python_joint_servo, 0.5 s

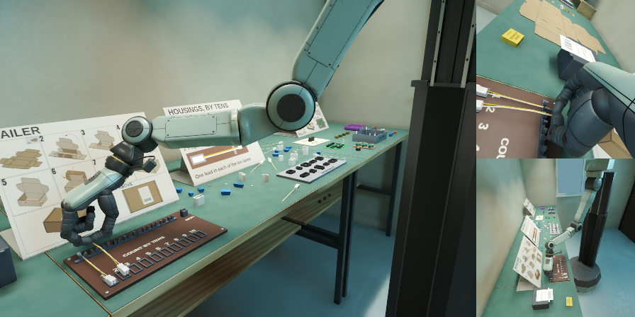R joints 10 22 64 33 -57 -46, 702 13 809, 2 12 -99, 89 45 8, 0, tips 21 49 129, 26 63 131, 8 53 84, -14 50 74. Torso joints 737. Base. Camera 427 632 1157, -7 -96 -26, -100 8 -2
arm.servo_j([0.168, 0.381, 1.114, 0.575, -1.002, -0.803])
arm.gripper.move(0.000)
arm.move_thumb(0.021, 0.049, 0.129)
arm.move_index(0.026, 0.063, 0.131)
arm.move_middle(0.008, 0.053, 0.084)
arm.move_ring(-0.014, 0.050, 0.074)
torso.move(0.737)
base.move(0.000, 0.000, 0.000)

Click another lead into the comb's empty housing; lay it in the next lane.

arm.servo_j([0.158, 0.364, 1.119, 0.562, -0.973, -0.787])
arm.move_thumb(0.024, 0.053, 0.127)
arm.move_index(0.026, 0.060, 0.129)
arm.move_ring(-0.014, 0.050, 0.075)
